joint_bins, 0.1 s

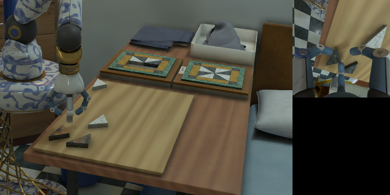R joints -1 28 -52 121 33 46 -66, 338 -253 55, 0 2 -100, 100 -10 0, 47, tips 0 -32 133, 27 16 132, -27 15 133. Torso joints 467. Base. Camera 831 -1498 723, -19 90 -40, 97 24 7

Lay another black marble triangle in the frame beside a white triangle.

137 134 131 122 132 129 120 85 128 128 128 128 128 128 128 128 128 128 128 128 128
